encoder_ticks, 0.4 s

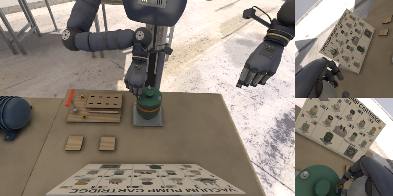R joints 48 14 -79 115 13 -101 80, 429 38 1001, 3 1 -100, 100 5 3, 1, tips 16 35 124, 16 57 125, 7 45 63, -10 43 56, -22 42 51. L joints 39 102 -44 126 93 -43 3, 417 370 1150, 1 0 -100, -91 42 -1, 15, tips 17 -26 106, 17 -68 108, 7 -44 74, -10 -40 66, -21 -39 59. Torso joints 838. Base. Camera 865 143 1490, -65 -11 -75, -23 97 6
2592,2211,1153,3360,2192,904,2957,1,16,35,124,16,57,125,7,45,63,-10,43,56,-22,42,51,2488,3211,1551,3476,3111,1553,2082,15,17,-26,106,17,-68,108,7,-44,74,-10,-40,66,-21,-39,59,838,0,0,2048

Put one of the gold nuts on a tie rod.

2748,2106,1007,3250,2368,739,3396,0,18,53,118,19,41,119,7,45,63,-10,43,56,-21,41,52,2487,3211,1549,3475,3112,1556,2080,15,17,-26,107,17,-68,108,7,-44,74,-10,-40,66,-21,-39,59,838,0,0,2048
